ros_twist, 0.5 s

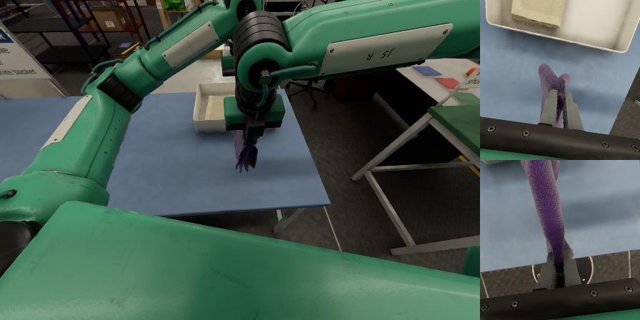R 394 40 246, 17 4 -98, 26 -97 1, 11. L 575 91 248, 2 0 -100, 26 -97 1, 10. Base. Head 10 55. Camera 119 17 545, 57 10 -82, 17 -98 0

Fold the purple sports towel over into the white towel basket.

right_twist: {linear: {x: 0.006, y: -0.005, z: -0.002}, angular: {x: 0.00, y: 0.01, z: 0.00}}
right_gripper: {position: 0.006}
left_twist: {linear: {x: 0.006, y: -0.005, z: -0.003}, angular: {x: 0.00, y: 0.00, z: 0.00}}
left_gripper: {position: 0.007}
cmd_vel: {linear: {x: 0.158, y: -0.061}, angular: {z: -0.230}}
head: {pan: 0.00, tilt: 0.00}
